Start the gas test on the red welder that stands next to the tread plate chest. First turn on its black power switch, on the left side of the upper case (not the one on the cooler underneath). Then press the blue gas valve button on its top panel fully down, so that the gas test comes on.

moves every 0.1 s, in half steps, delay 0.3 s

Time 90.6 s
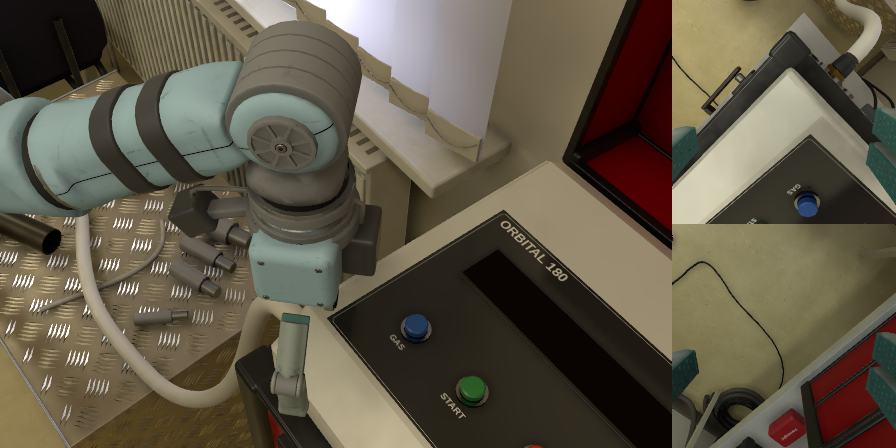C552 R478665219500600500517500599120e421626229 L495625324500600500517500599120e439587334

hold
L501492510491492500500
L505482523480478498500
L511474542468462501500
L513474555458452502500
L515478565449444506500e498502588
L514484571444436511460e500522591
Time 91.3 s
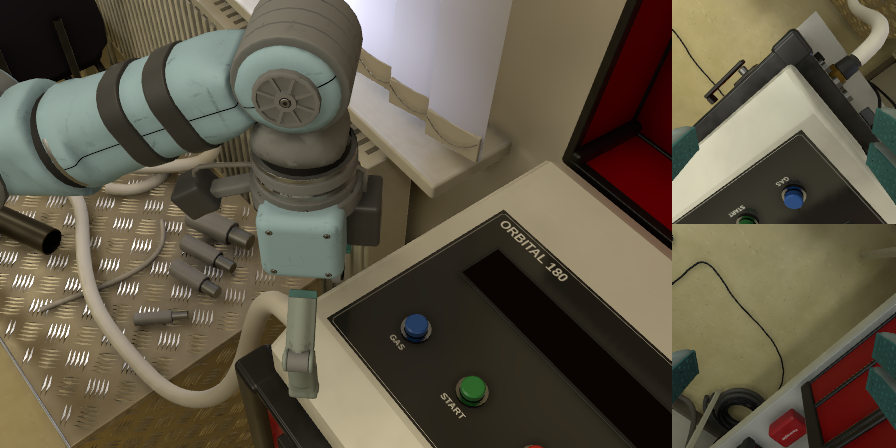C552 R478665219500600500517500599120e421626229 L496622328501599487502513599120e439586340

L511494572443434517460e495528593
L507504570445436522460e492536587
L506514565446436528460e491542579
L503524561445438534460e488554573
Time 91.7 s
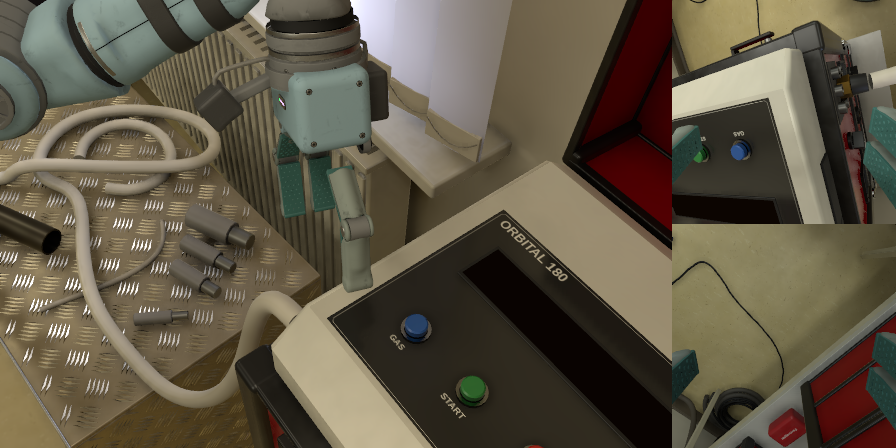C552 R478665220500600500517500599120e421626229 L499619342508587452458547578103e439588359

L501540557447440539466e488570564
L501548553449442543500e485582558
L500560546450444546500
L499568540448444549500
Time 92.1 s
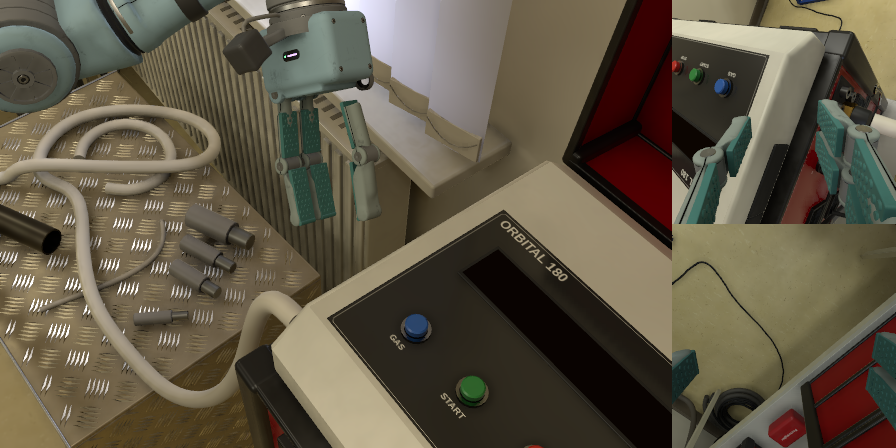C552 R478665219500600500517500599120e421626229 L500623356518566427420553528033e436599375

L499570536450446550500
L498574533449446552500
L497572526449448552500
L497570523448448554500
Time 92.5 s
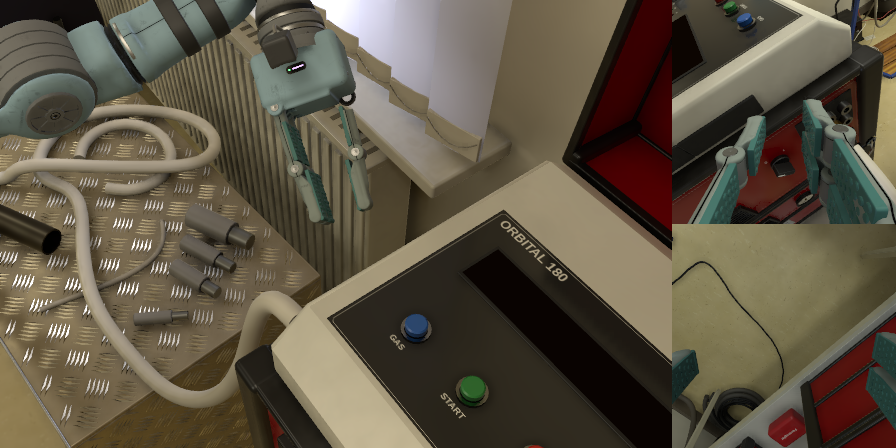C552 R478665219500600500517500599120e421626229 L500637365531545416405521477029e430620385

L498562520450452550500
L500554513453456545500
L502546505456460540500
L502536501459468533500
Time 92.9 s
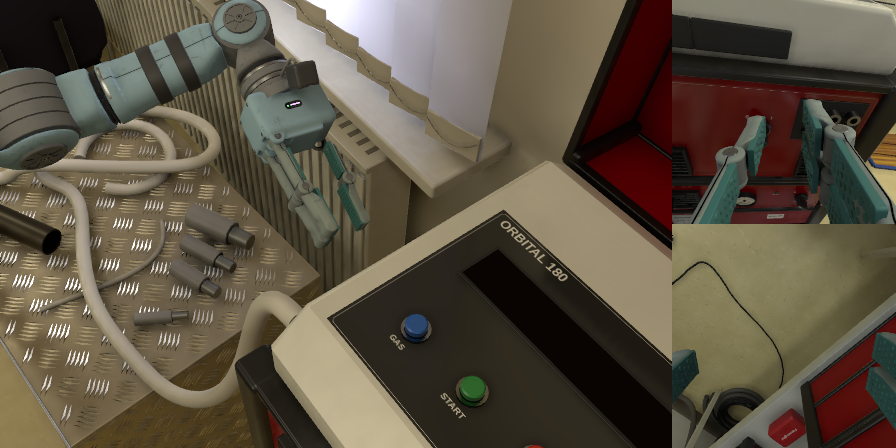C552 R478665219500600500517500599120e421626229 L500651370548529417421472445029e419637391

L503524499466474525500
L504516497473480520500
L504510497482486513500
hold
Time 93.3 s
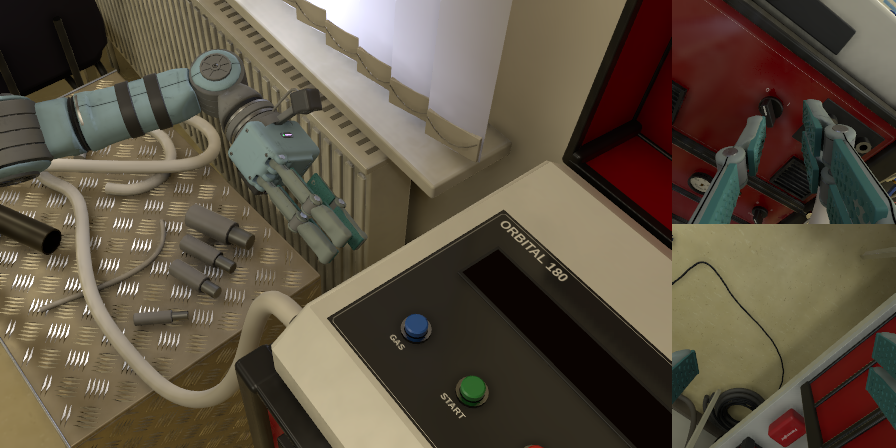C552 R478665219500600500517500599120e421626229 L500659371561520423447438442029e409646394

hold
L501500498500500500500
hold
hold
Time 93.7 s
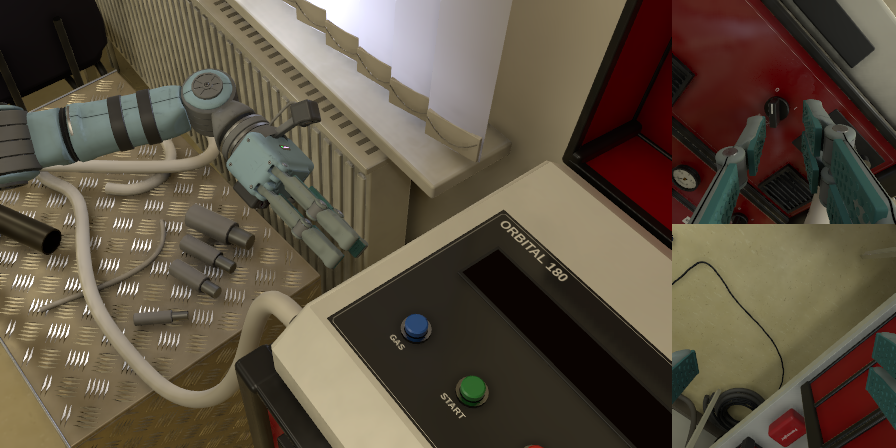C552 R478665219500600500517500599120e421626229 L501660371565517426455431444029e407648394

L504506493
L514518483
L525524470
L533526465
L533520465
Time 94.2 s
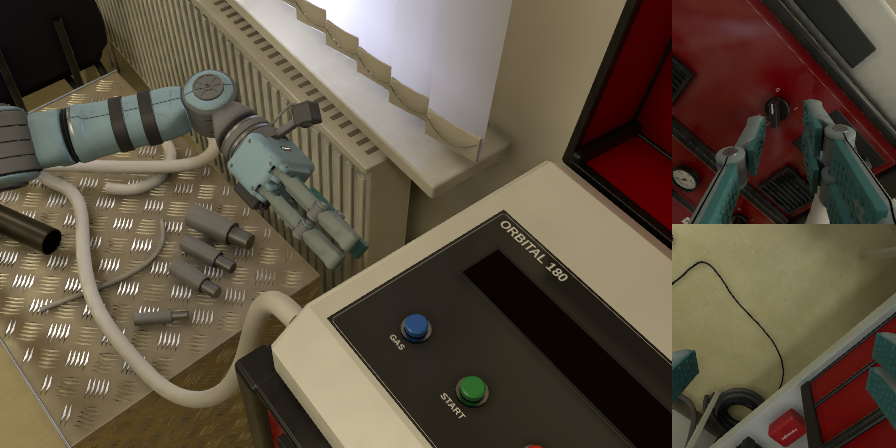C552 R478665219500600500517500599120e421626229 L502661370565517426455431444029e408649392

L526514469
L519506478
R497498501 L512502486502500501471
L506502494
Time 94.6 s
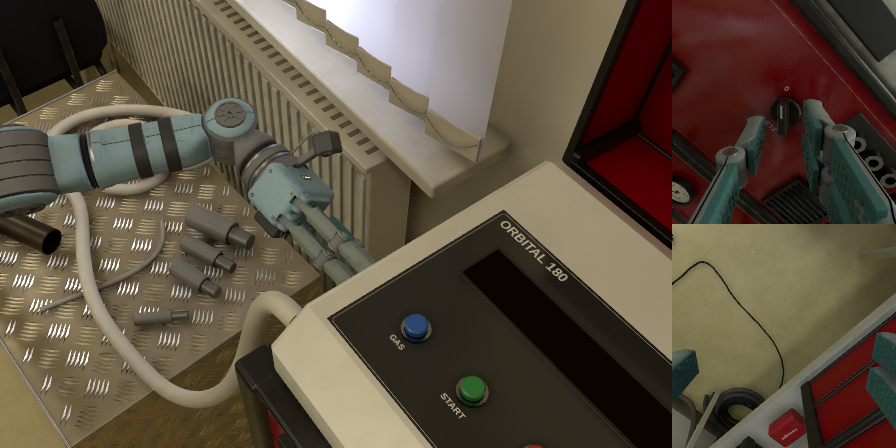C552 R478665219500600500517500599120e421626229 L508666363565517426454430445029e415649385

L502502496
L501500498507500490500
L501500498520504477500
L501500498540510456500
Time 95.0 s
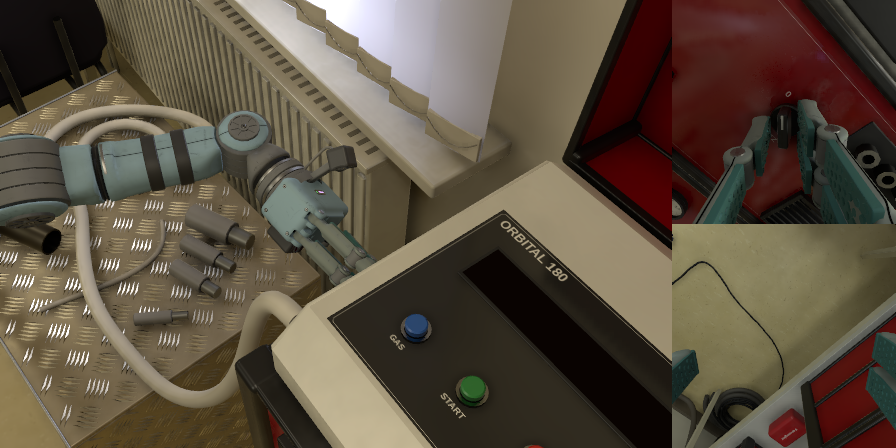C552 R477665219500600500517500599120e421626229 L510667360565517426454431444009e417649382

L501500498559514437500
L501500498571516425500
L503500499575518420500
L503500499574518419500
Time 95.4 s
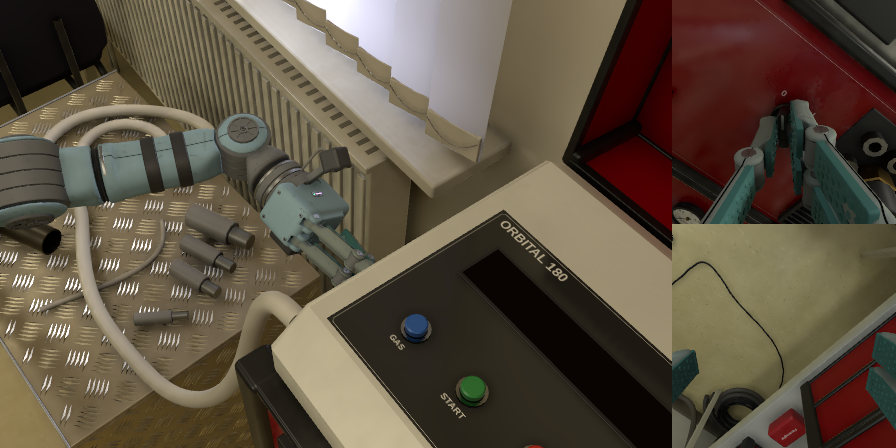C552 R477665220500600500517500599120e421626229 L510667360565516426438455436009e417649383

L503500499574518419500
L501500498563514430500
L501500498550512445500
L501500498533510465500
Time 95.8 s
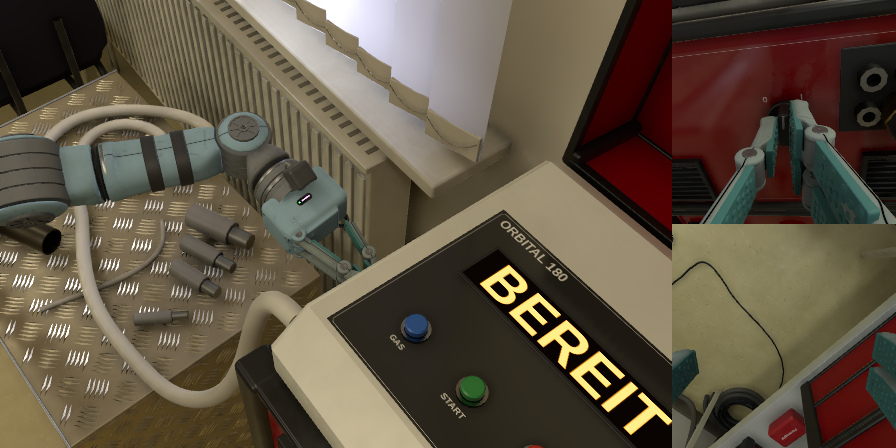C552 R477664220500600500517500599120e421626229 L510667360565516426425532442008e417649383

L501500498515506485500
hold
L501500498503502499500
hold
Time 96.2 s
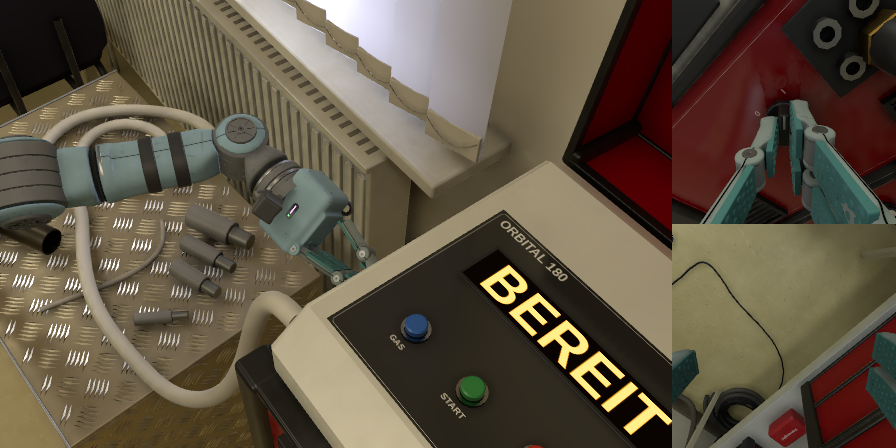C552 R477664219500600500517500599120e421626229 L510667360566516426440570462008e416650383

L501500498503502499520
hold
L499498502
L494498506
L490496510
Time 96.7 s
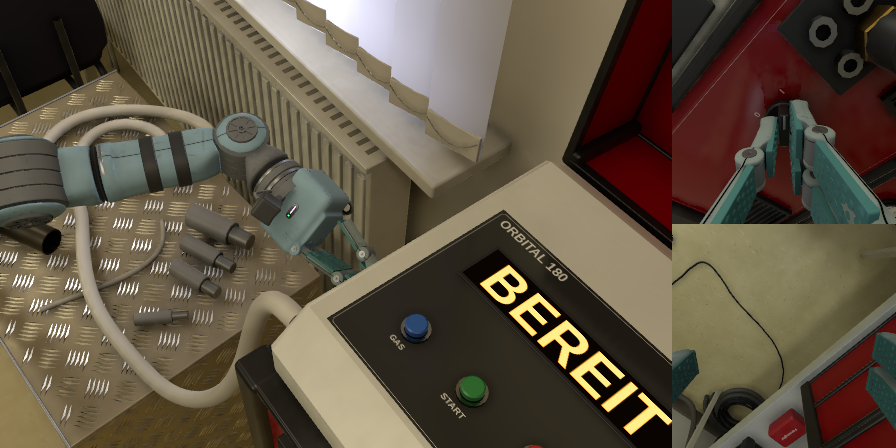C552 R477665219500600500517500599120e421626229 L510667360565517426439571463018e417649383

L484494516
L478494524
L474478527503502506500
L474452527511508517500
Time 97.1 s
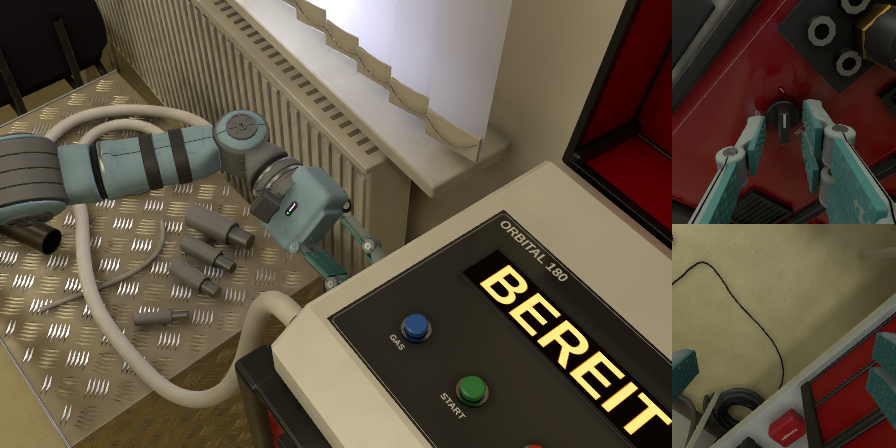C552 R478665219500600500517500599120e421626229 L509667361565517426439571464028e415649385

L481422515516510525500
L490398497517508527472
L499386477516500525500
L508378461515494522500
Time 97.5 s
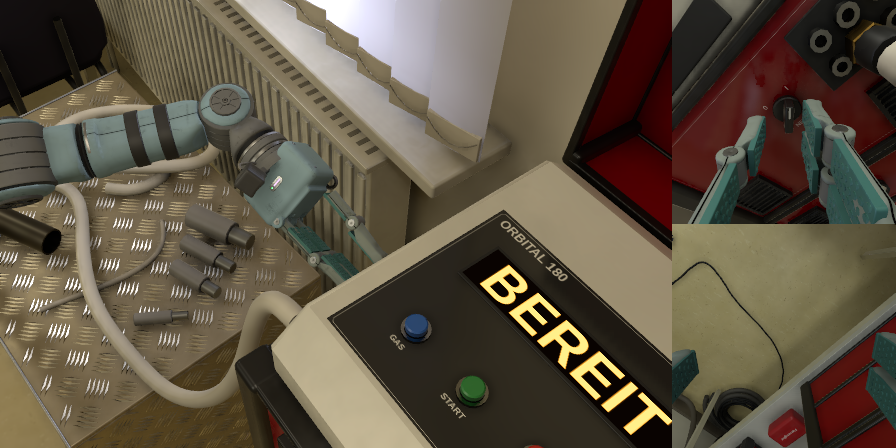C552 R478665220500600500517500599120e421626229 L504660367561526425433567469029e413645391

L514380446513488518500
L517386436510482515500
L520396422508476514500
L524410410505470512500
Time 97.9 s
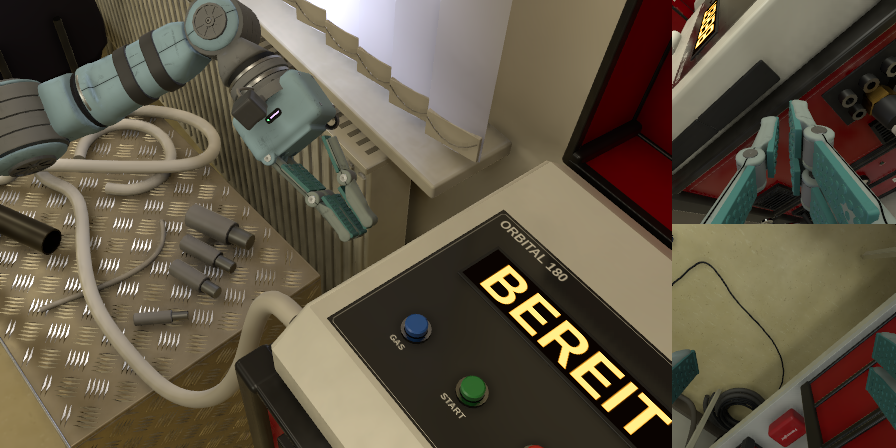C552 R477665220500600500517500599120e421626229 L505636362556545430422558476000e421635389

L527432405503466511500
L528456402501462510500
L526482410501462510500
L521504425501464510500
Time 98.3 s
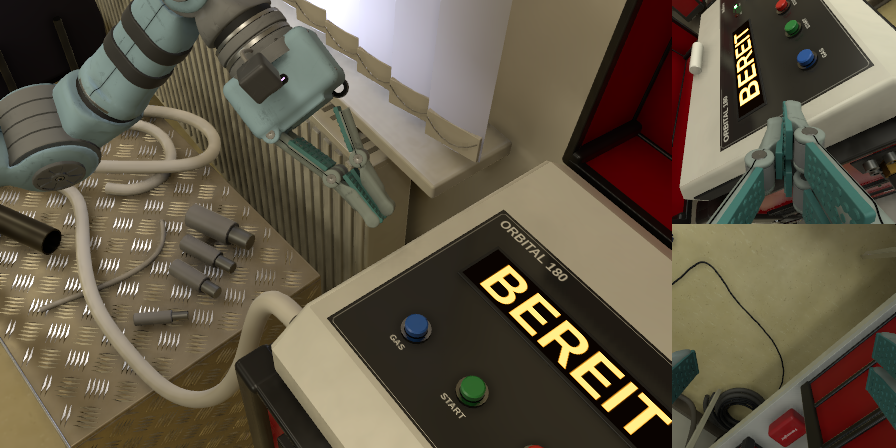C552 R478665220500600500517500599120e421626229 L509616345562555444422552465000e435628372

L515520447501468510500
L513530468500474509500
L508528486502482505500
L502514496501492503500
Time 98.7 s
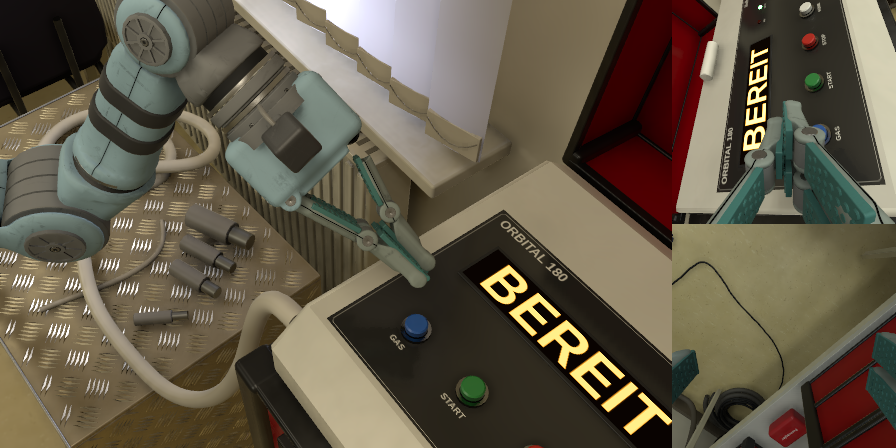C552 R478665219500600500517500599120e421626229 L514613327570561463430546446000e440627350

L500504500
hold
hold
L500506500
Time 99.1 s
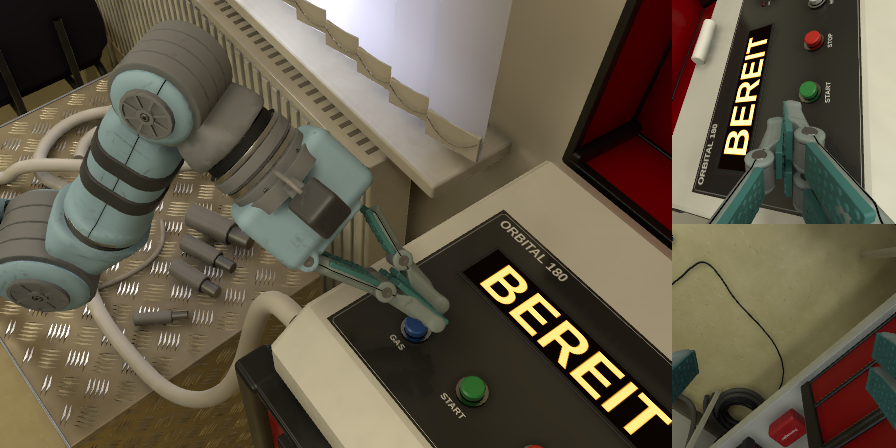C552 R478665219500600500517500599120e421626229 L515617324571564471435544438000e440629345

L500516500
L501522503
L501522503
L499520502
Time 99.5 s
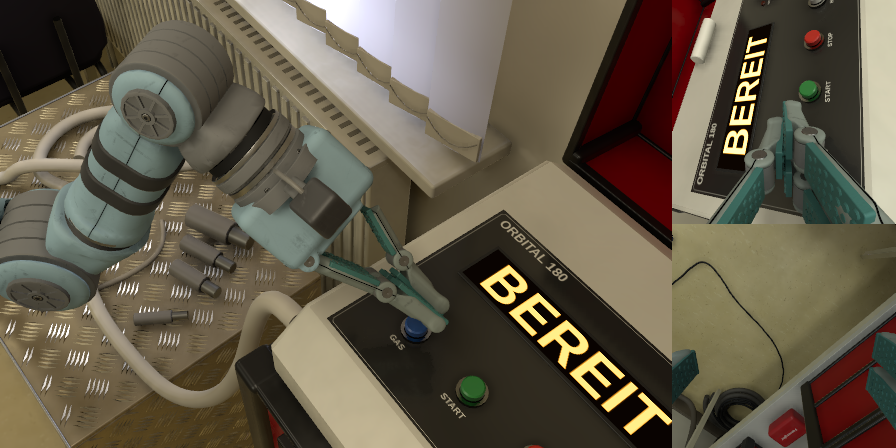C552 R477665219500600500517500599120e421626229 L515618324571564471435544438000e439630345

L498518499
L500512500
L500512500
hold
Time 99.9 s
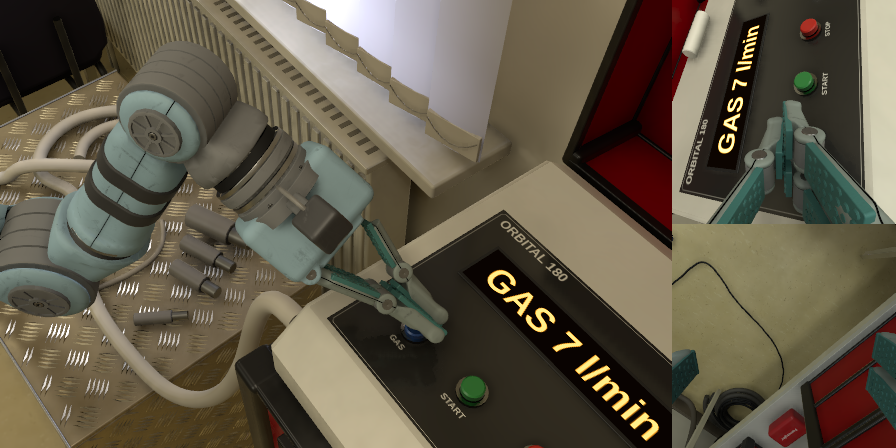C552 R477665219500600500517500599120e421626229 L515622325571564471435544438000e438633346

hold
L500492500
L499470502501502503540
L493444508499500497540
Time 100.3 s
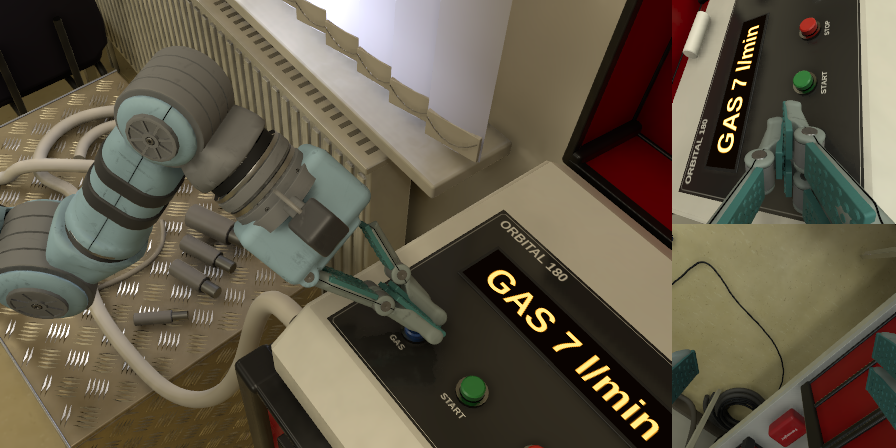C552 R477665219500600500517500599120e421626229 L515622325572563471435545438000e438633346

L483434518497500494540
L465434535496500491540
L451440553494500490540
L442456564494500490540
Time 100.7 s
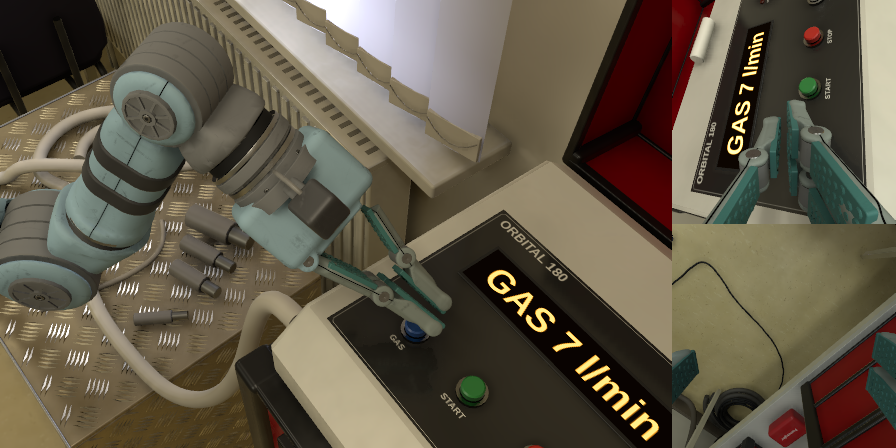C552 R478665219500600500517500599120e421626229 L515614326572563470435545438021e440627347

L440470568496500491540
L451484557498502492538
L466492541498502495500
L481498522
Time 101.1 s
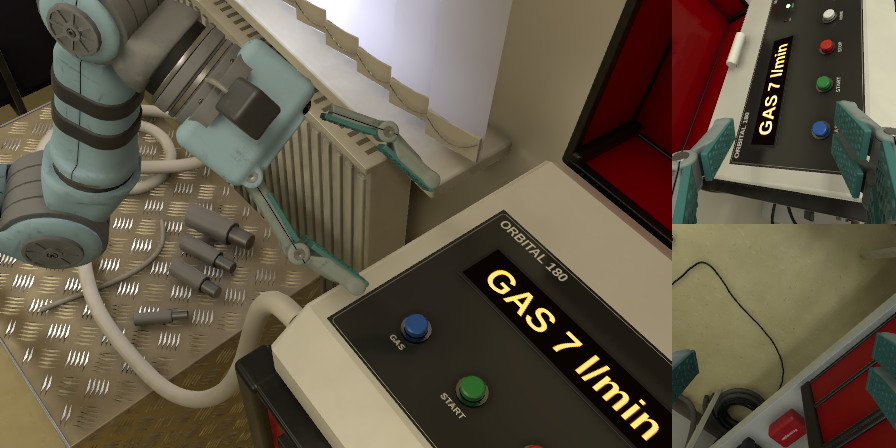C552 R477665219500600500517500599120e421626229 L504603337577556468439548437091e438627361

hold
hold
hold
hold
